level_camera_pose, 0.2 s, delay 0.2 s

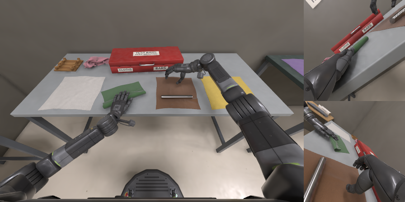R 130 469 565, -33 94 11, -88 -34 32, 62, tips 15 8 124, 21 85 126, 4 85 125, -13 86 121, -27 88 109. L -163 575 415, 5 88 47, -7 47 -88, 30, tips 56 -104 74, 26 -144 96, 5 -153 102, -18 -145 97, -40 -123 85. Base. Head 0 49. Camera 1395, 0 77 64, 100 0 0
R533617391467594511412466532062t500500500i500500500m500500500r500500500l500500500 L459644354505588547493547412030t500500500i500500500m500500500r500500500l500500500 B500500500 E500500

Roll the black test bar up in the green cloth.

L457644360504588547493547412029i500503503
